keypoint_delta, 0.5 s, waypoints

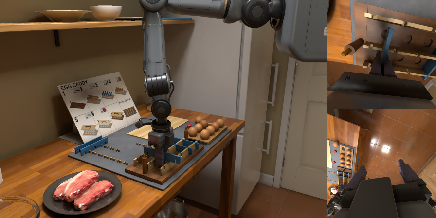R 601 116 1367, 0 100 0, 100 0 -6, 94. L -12 505 958, 0 100 0, 54 0 84, 10. Base. Camera 559, 0 30 95, 100 1 0

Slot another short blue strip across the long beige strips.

R500500500 L501507500506500513490499487 B500500500
